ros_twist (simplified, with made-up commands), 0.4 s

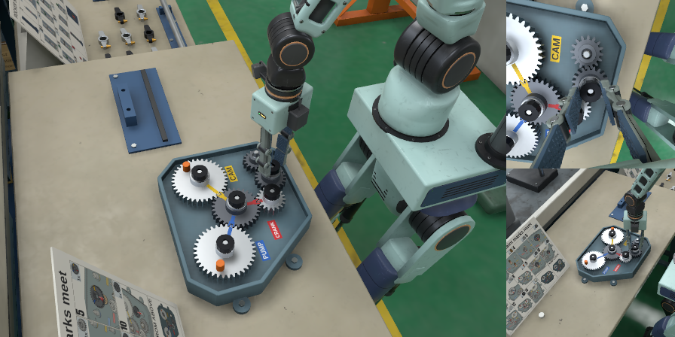R 299 -32 101, 0 0 -100, -91 -41 1, 31. Base. Camera 605 551 828, -27 -60 -75, -94 34 7

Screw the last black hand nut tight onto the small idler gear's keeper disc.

twist: {linear: {x: 0.000, y: 0.000, z: 0.000}, angular: {x: 0.00, y: 0.00, z: 0.00}}
gripper: {position: 0.046}
cmd_vel: {linear: {x: 0.000, y: 0.000}, angular: {z: 0.000}}
